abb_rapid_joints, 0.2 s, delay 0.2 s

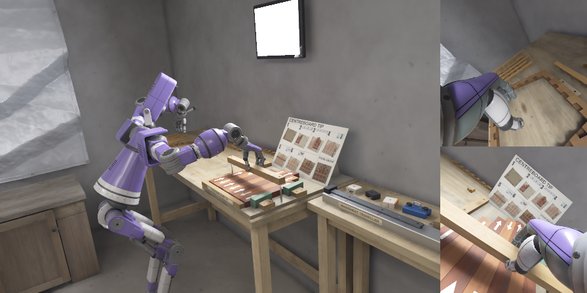R joints 122 103 -73 95 96 -70 -8, 409 -556 130, 0 -1 -100, 100 0 0, 28, tips 15 25 124, 21 68 125, 4 69 125, -13 68 122. L joints 166 57 -122 117 89 -115 138, 439 336 152, 0 0 -100, 2 -100 0, 46, tips 15 -16 124, 21 -77 126, 4 -78 125, -12 -78 122. Torso joints 350. Base. Camera -451 -1859 703, 45 85 -28, 86 -49 -10
T_ROB_R: MoveAbsJ [122.2,103.3,-73.4,95.2,96.2,-70.1,-8.2], vmax, fine, tool0;
T_ROB_R: g_MoveTo 28.4;
T_ROB_R: Set_thumb [14.8,25.1,124.4];
T_ROB_R: Set_index [20.8,68.3,125.1];
T_ROB_R: Set_middle [3.9,68.7,125.1];
T_ROB_R: Set_ring [-12.6,68.2,121.5];
T_ROB_L: MoveAbsJ [165.9,57.2,-121.9,116.5,89.2,-115.4,138.3], vmax, fine, tool0;
T_ROB_L: g_MoveTo 46.4;
T_ROB_L: Set_thumb [14.7,-16.1,124.1];
T_ROB_L: Set_index [21.4,-77.2,125.7];
T_ROB_L: Set_middle [3.9,-77.7,125.1];
T_ROB_L: Set_ring [-12.2,-78.0,121.6];
Set_torso [349.7];
Set_base [0.0,0.0,0.0];

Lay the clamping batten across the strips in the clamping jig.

T_ROB_R: MoveAbsJ [121.7,103.5,-74.7,94.7,97.8,-68.5,-9.6], vmax, fine, tool0;
T_ROB_R: g_MoveTo 13.4;
T_ROB_R: Set_thumb [14.8,52.1,115.4];
T_ROB_R: Set_index [20.8,54.2,121.1];
T_ROB_R: Set_middle [3.8,62.0,122.8];
T_ROB_R: Set_ring [-12.0,62.3,119.7];
T_ROB_L: g_MoveTo 46.2;
T_ROB_L: Set_thumb [14.8,-15.5,124.1];
T_ROB_L: Set_index [21.4,-77.9,125.7];
T_ROB_L: Set_middle [4.3,-78.1,125.8];
